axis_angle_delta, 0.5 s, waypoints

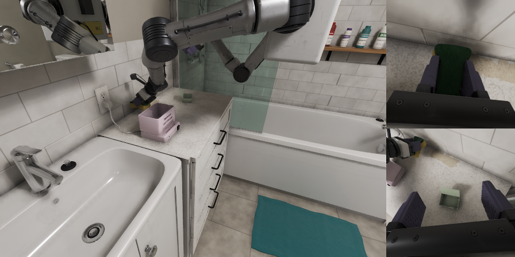R 560 -169 1130, 52 56 -65, 68 -73 -9, 94. L 664 196 920, 73 6 -68, 9 -100 0, 38. Base. Camera 14 902 1306, 36 -78 -52, -90 -43 1

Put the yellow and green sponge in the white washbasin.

right position: 0.0 0.0 0.0
left position: -1.1 3.1 2.8; rotation: -0.03 0.19 0.98 2.5; gripper: 3.5
base: 0.0 0.0 0.0
